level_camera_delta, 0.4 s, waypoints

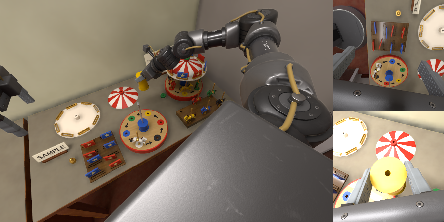R -128 493 590, -65 70 30, 41 0 91, 54. L -393 335 241, 0 100 0, -36 0 93, 110. Base. Camera 758, 0 80 60, 100 0 0

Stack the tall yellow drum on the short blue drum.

R496417372499464497490 L500500500500500500500 B500500500
